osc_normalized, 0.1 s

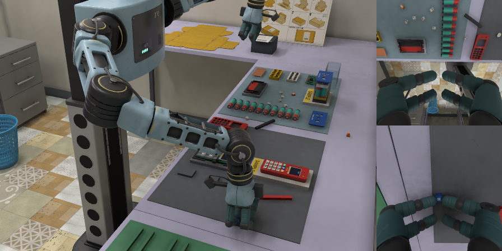R 545 -342 801, 13 0 -99, -2 100 0, 8, tips 19 -12 109, 19 12 109, -19 12 109, -19 -12 109. L 350 338 1050, -12 0 -99, 0 -100 0, 7, tips 19 12 109, 19 -12 109, -19 -12 109, -19 12 109. Base. Camera 713 -1099 1492, -34 81 -48, 92 39 0

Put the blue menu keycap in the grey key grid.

[0.000, -0.002, -0.003, 0.000, 0.000, 0.000, 1.00, 0.000, 0.016, 0.000, 0.000, -0.016, 0.000, 0.000, -0.016, 0.000, 0.000, 0.016, 0.000, 0.000, 0.000, 0.000, 0.000, 0.000, 0.000, 0.87, 0.000, 0.000, 0.000, 0.000, 0.000, 0.000, 0.000, 0.000, 0.000, 0.000, 0.000, 0.000, 0.000, 0.000, 0.000]
